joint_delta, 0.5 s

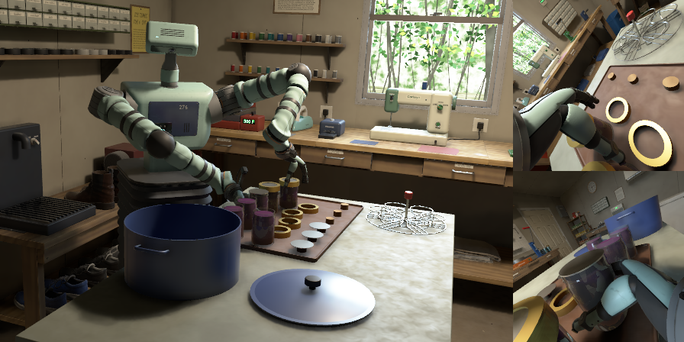R joints 86 -5 -107 77 40 -107 -126, 476 189 44, 64 69 -34, 73 -68 0, 71, tips 13 -8 104, 20 78 105, 5 75 105. L joints 117 63 -128 108 -115 103 -46, 441 335 116, 0 -1 -100, 34 -94 0, 81, tips 13 10 103, 20 -89 104, 5 -89 106. Torso joints 239. Base. Camera 2020 -572 571, -88 42 -23, 42 91 5

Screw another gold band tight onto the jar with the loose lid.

R500501500502500498501480t500507502i499497500m500498500 L379532500403531454575500t500499501i500500500m500500500 B500500500
